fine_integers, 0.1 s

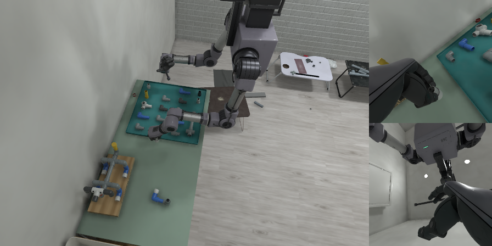R 462 -20 411, 37 80 47, -74 -5 67, 73, tips 15 3 124, 25 91 125, 5 91 125, -11 40 66, -27 38 59. L 497 297 119, 1 0 -100, -99 15 -1, 12, tips 14 -29 125, 21 -56 126, 5 -56 125, -12 -43 56, -28 -40 51. Base. Camera 332 1099 1428, -1 -57 -82, -100 -3 3
46215,-1979,41061,-1714,12503,17770,7287,1464,289,12424,2451,9082,12539,500,9069,12512,-1128,3973,6590,-2706,3767,5906,49744,29729,11856,-20394,23811,-20,1236,1435,-2860,12452,2123,-5633,12580,500,-5560,12521,-1175,-4260,5567,-2777,-4025,5062,0,0,0

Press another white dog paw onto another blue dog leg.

46232,-2202,41068,-1721,12522,17761,7299,1475,292,12425,2469,9108,12526,500,9050,12510,-1138,3972,6600,-2742,3785,5841,49803,29457,11808,-20396,23807,3,0,1679,-5063,11748,2025,-4362,12097,500,-4568,12022,-1165,-4264,5559,-2736,-3954,5116,-115,578,165
